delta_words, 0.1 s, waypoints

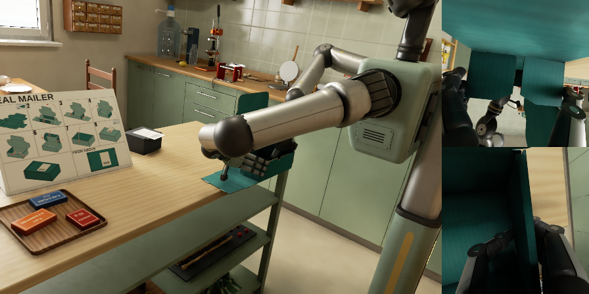R 314 538 1362, -6 92 38, 70 -23 68, 4, tips 0 -9 142, 23 13 146, 0 13 146, -23 12 146. L 161 503 1203, 60 44 66, -76 5 65, 126, tips 0 89 137, 23 -86 139, 0 -87 138, -23 -87 138. Base. Camera 1380, 4 35 93, 99 -12 0

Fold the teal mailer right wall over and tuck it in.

R right 0 tipaway 0 close 4t500507497i500492497m500493498r500492497 L right 0 tipaway 0t500499501i500501501m500502501r500501501 B500500500
